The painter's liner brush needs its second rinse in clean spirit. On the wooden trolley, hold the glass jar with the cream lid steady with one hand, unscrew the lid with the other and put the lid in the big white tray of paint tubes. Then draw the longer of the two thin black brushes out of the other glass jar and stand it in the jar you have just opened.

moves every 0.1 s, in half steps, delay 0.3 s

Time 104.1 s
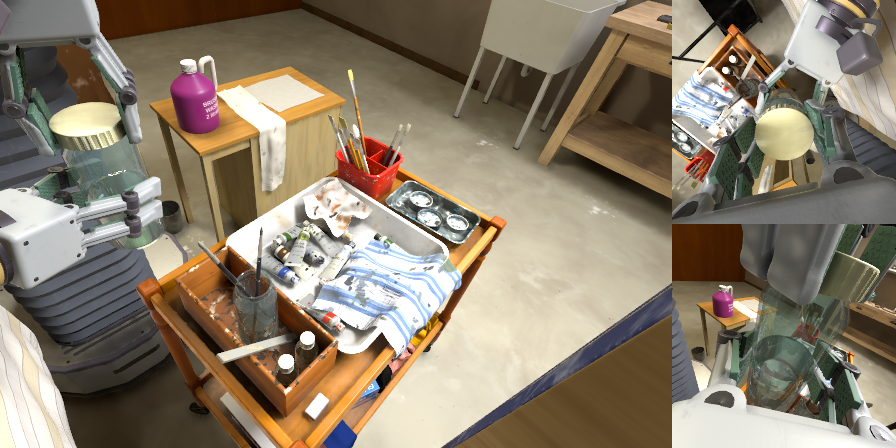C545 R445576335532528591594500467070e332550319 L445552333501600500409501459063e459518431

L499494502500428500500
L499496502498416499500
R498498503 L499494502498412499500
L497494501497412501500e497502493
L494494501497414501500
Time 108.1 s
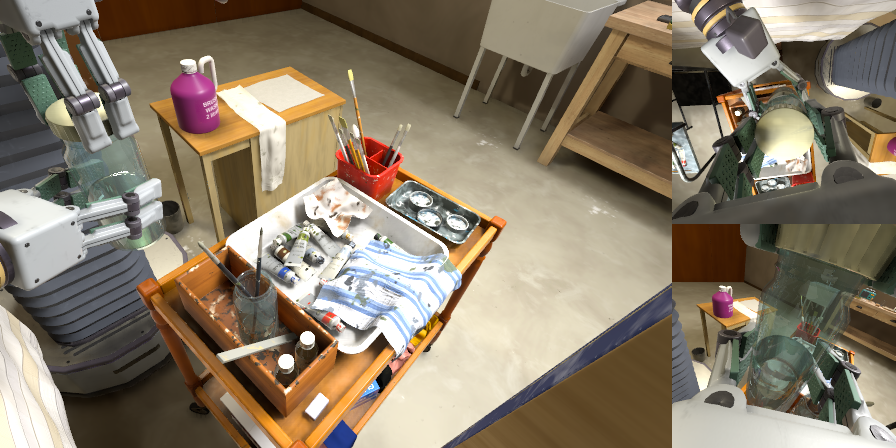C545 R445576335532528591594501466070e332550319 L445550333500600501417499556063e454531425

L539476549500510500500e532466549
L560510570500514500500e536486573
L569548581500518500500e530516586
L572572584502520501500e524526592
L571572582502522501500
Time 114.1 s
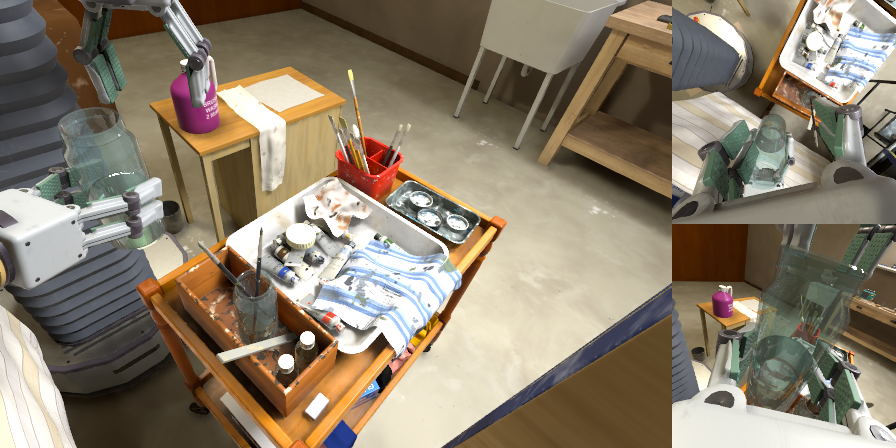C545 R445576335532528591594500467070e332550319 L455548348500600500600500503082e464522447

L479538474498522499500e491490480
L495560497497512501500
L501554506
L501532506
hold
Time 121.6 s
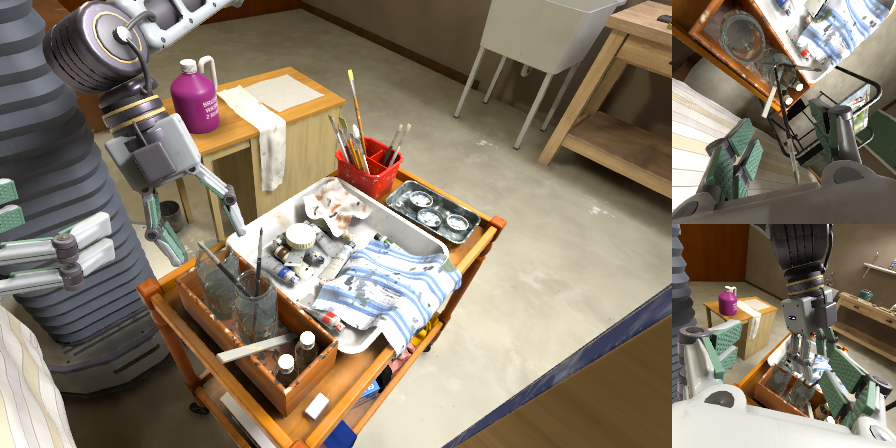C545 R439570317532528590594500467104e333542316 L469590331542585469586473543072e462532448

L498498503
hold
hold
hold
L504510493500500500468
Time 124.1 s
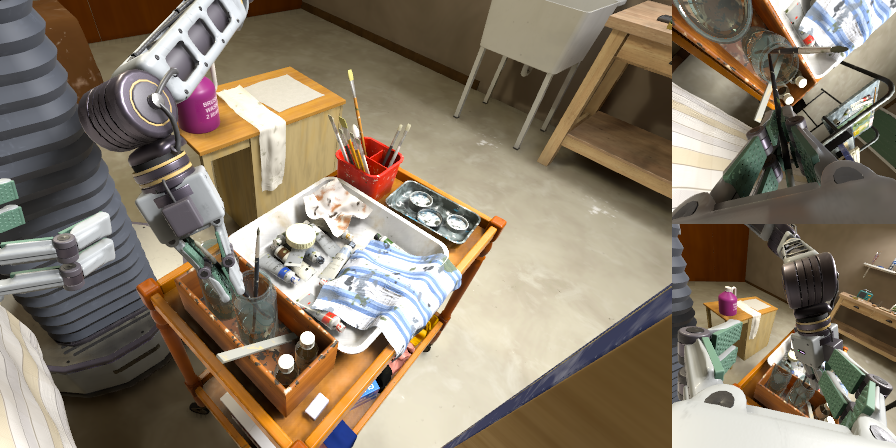C545 R439570317532528590594500467104e333542316 L476603323542585468586473542006e459536442

L493424493
L492412490
L492412490e503466481
L490410489e503462481
L492410490
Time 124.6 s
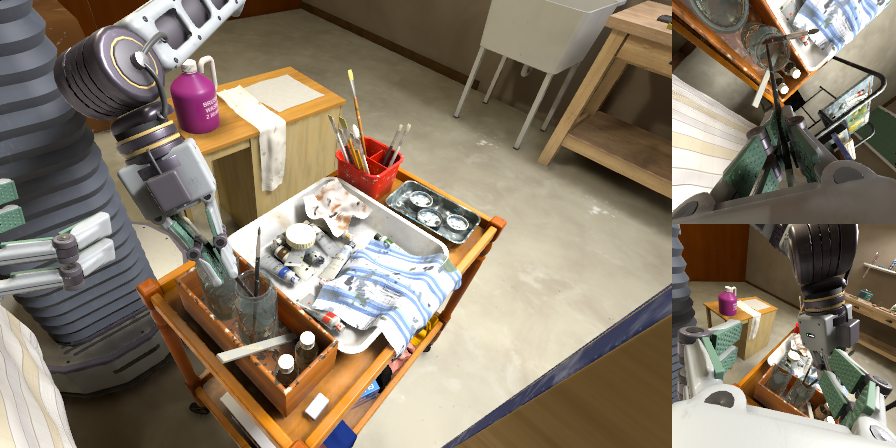C545 R439570317532528590594500467104e333542316 L475589322542585467587473542006e460533441

L492412490
L491414492
L485414497
L477422509497500501500
L464448534493500503500e511482524
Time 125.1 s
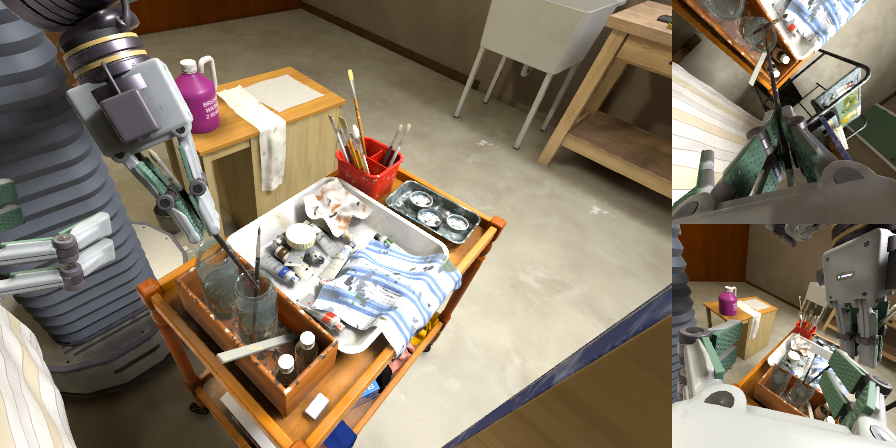C545 R439570317532528590594500467104e333542316 L473567319542585467587473542006e461524438

L453478558492498505500
L447496568492500505500
L448502566494500506500
L459502552497500505500
L470502535498500503500
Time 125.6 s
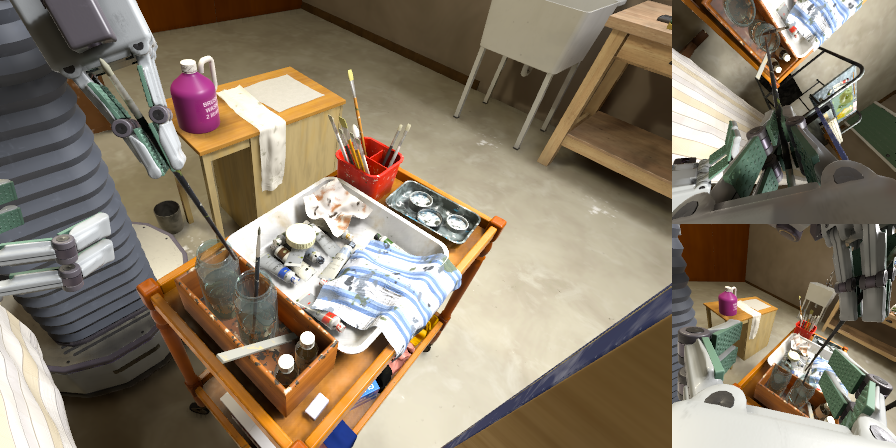C545 R438570317532528590594500467104e332543315 L464554326541584464587477544006e464518443

L484502518
hold
hold
hold
hold
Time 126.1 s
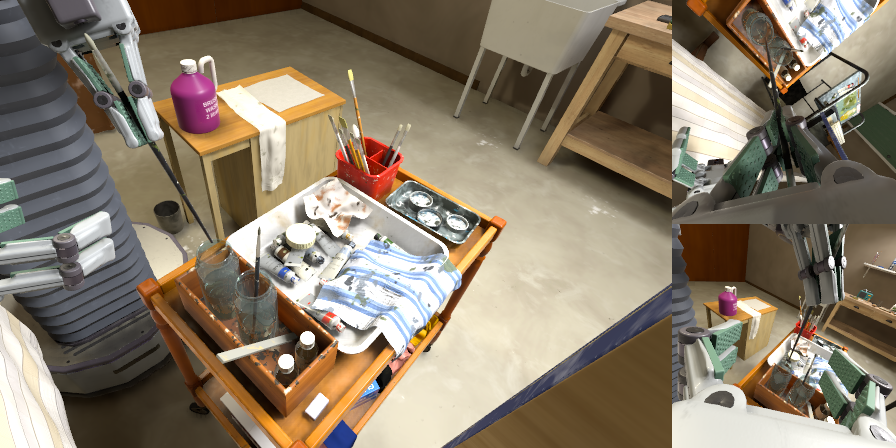C545 R439570317532528590594500467104e333542316 L456554336538584461588480544006e466521453

L498512503
L500532504
L502556508
L503574509e496526509
L503584509e496526509
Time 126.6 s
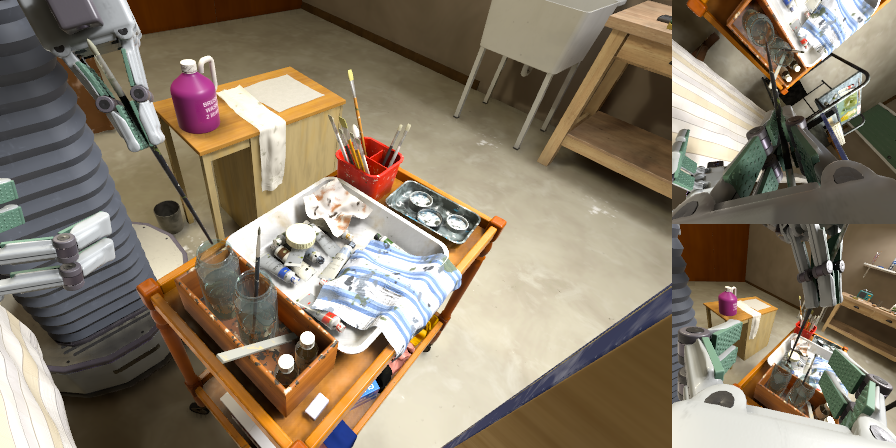C545 R439570317532528590594500467104e333542316 L456557336538584461588481544006e465521453

L502586508e495530508
L501586510e493534507
L502584511e493530507
L502582511
L502574508
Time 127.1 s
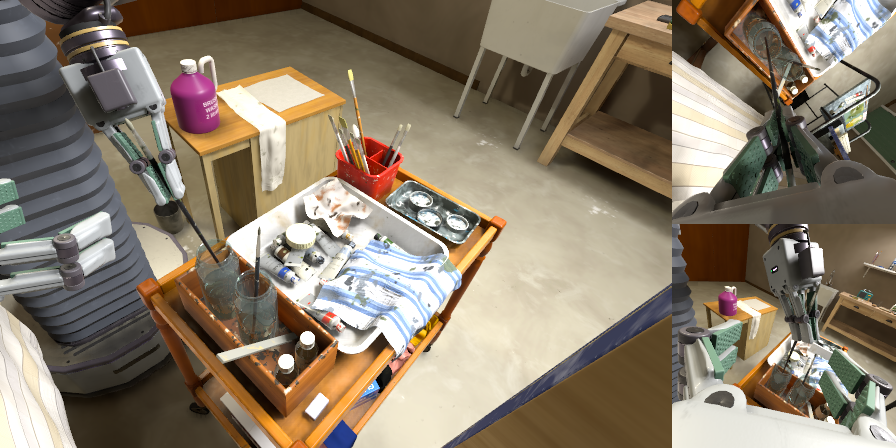C545 R439570317532528590594500467104e333542316 L457578338538584461588480544006e465528457

L500558507
L501538506
L500524504
L498518503
L498508503
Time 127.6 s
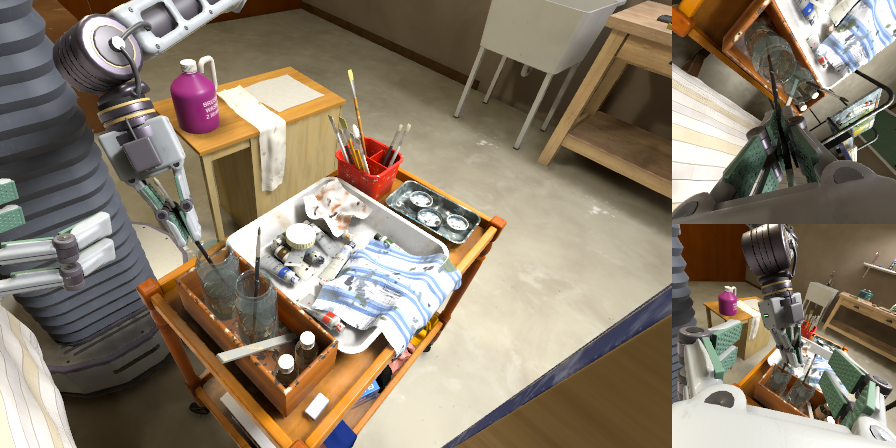C545 R439570317532528590594500467104e333542316 L459597340538584461588480544006e463535459

hold
hold
hold
L497496501500500500540
L497498501500500500540
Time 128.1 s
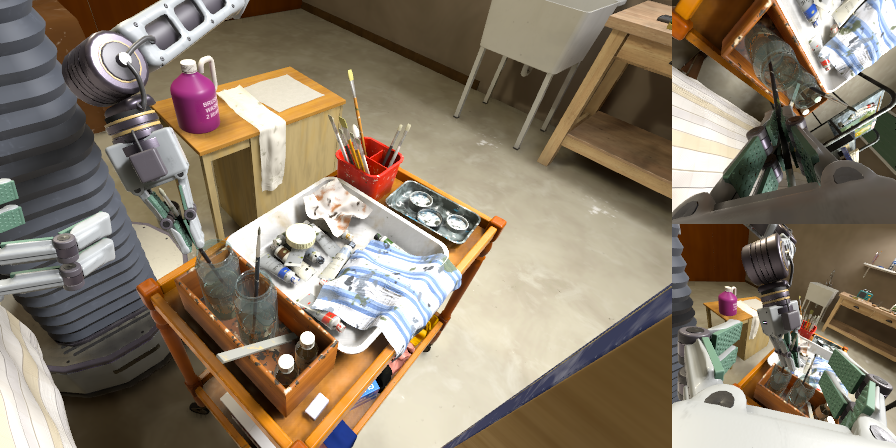C545 R439570317532528590594500467104e333542316 L459601340538584461588480544006e462537459

L498498499500500500540
L499498502500500500540
L499496502500500500526
hold
L497496501
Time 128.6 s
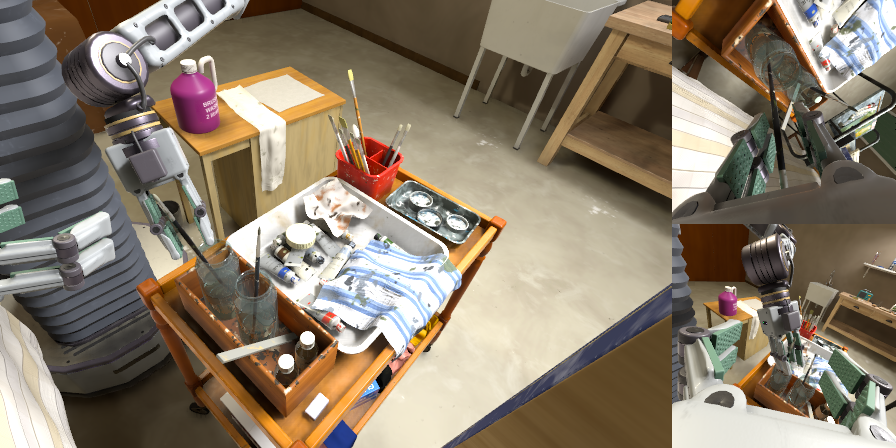C545 R439570317532528590594500467104e333542316 L459601340538584461588480544044e462537459

hold
L495490504
L489478510
L480456520e506484509
L469430533e511472516
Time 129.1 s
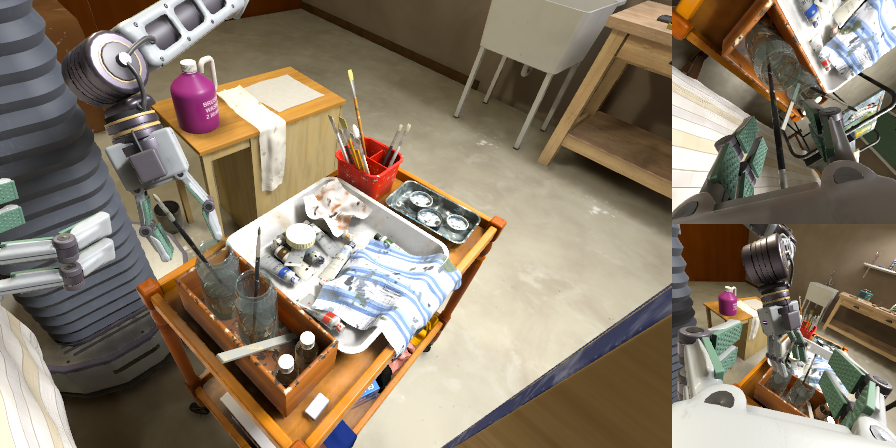C545 R439570317532528590594500467104e333542316 L459601340538584461588481544060e462537459

L462414540e511466519
L458408542
L464422537
L474444526
L486470515
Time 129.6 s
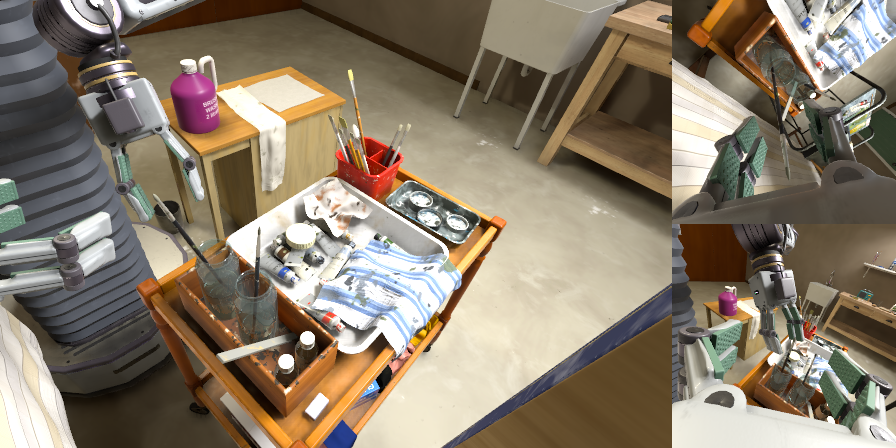C545 R439570317532528590594500467104e333542316 L452586347538584461588481544060e464532464

L494486506
hold
hold
hold
hold
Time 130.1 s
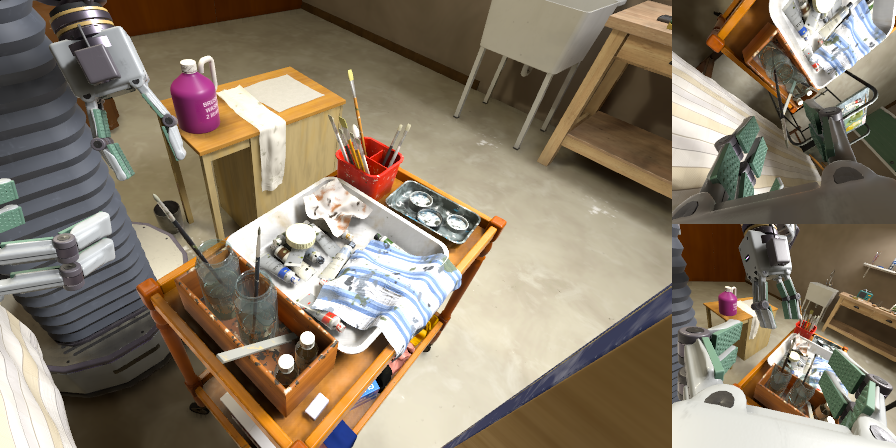C545 R439570317532528590594500467104e333542316 L448576352538584461588481544060e465528467

hold
hold
hold
hold
hold
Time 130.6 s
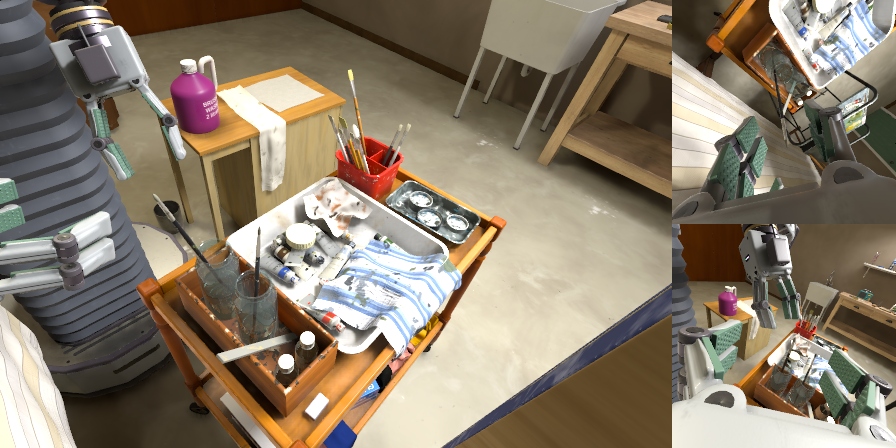C545 R439570317532528590594500467104e333542316 L448576352538584461588481544060e465528467

hold
hold
hold
hold
hold
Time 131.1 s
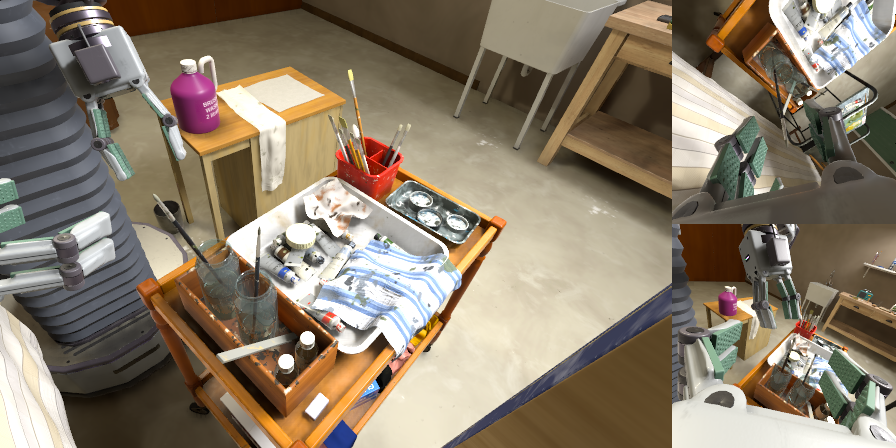C545 R439570317532528590594500467104e333542316 L448576352538584461588481544060e465528467

hold
hold
hold
hold
hold
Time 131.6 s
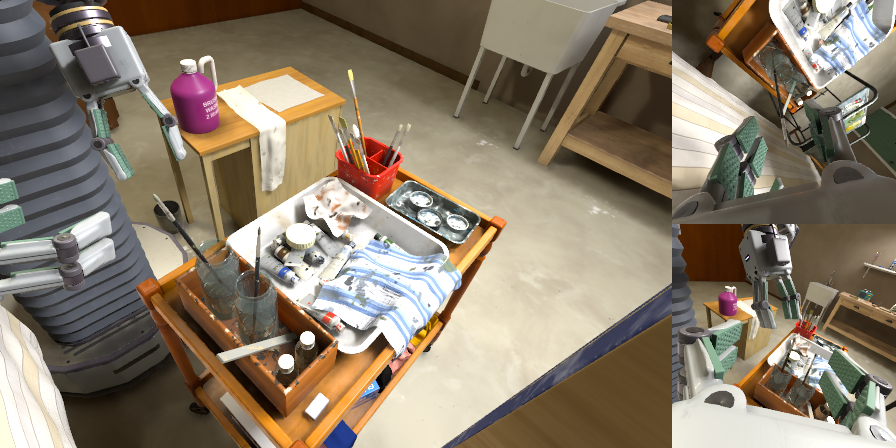C545 R439570317532528590594500467104e333542316 L448576352538584461588481544060e465528467

done
